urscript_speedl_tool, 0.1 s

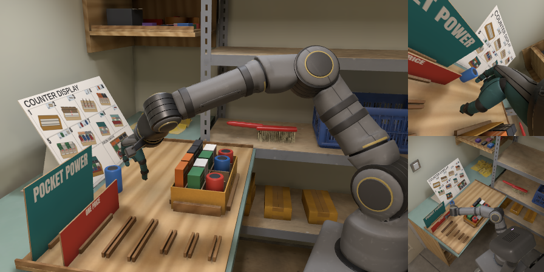R -163 341 761, 0 98 21, -69 -16 71, 40, tips 12 3 104, 12 76 105, 6 36 62. Base. Camera 461, 0 32 95, 100 -1 0

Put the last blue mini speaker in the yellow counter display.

speedl(in_tool([-0.036, 0.245, 0.070, -0.14, -0.07, -0.67]), a=5)
rq_move(126)
set_thumb([0.000, 0.000, 0.000])
set_index([0.000, 0.000, 0.000])
set_middle([0.000, 0.000, 0.000])
set_base([0.000, 0.000, 0.00])
